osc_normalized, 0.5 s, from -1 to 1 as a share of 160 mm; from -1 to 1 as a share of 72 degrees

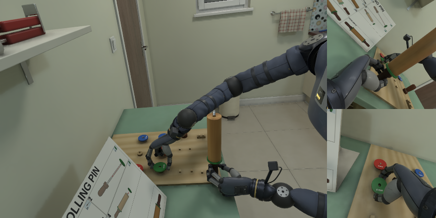R 648 -10 36, 5 31 -95, 99 -15 0, 49, tips 15 12 124, 24 76 125, 7 75 125, -10 41 63, -21 40 57. L 436 18 62, 56 -82 -5, -83 -56 -2, 18, tips 15 -28 124, 24 -61 125, 6 -62 125, -10 -43 56, -22 -42 50. Base. Camera 447 639 629, 21 -87 -45, -98 -17 -11

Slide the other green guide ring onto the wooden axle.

[-0.172, -0.017, 0.416, 0.001, -0.003, 0.075, 0.29, 0.002, 0.007, 0.005, 0.000, 0.000, 0.000, 0.000, 0.000, 0.000, 0.000, 0.003, -0.019, -0.003, 0.007, -0.021, 0.000, 0.000, 0.000, 0.000, 0.000, 0.000, 0.93, 0.000, 0.000, 0.000, 0.000, 0.000, 0.000, 0.000, 0.000, 0.000, 0.000, 0.000, 0.000, 0.000, 0.000, 0.000, 0.000, 0.000, 0.000]
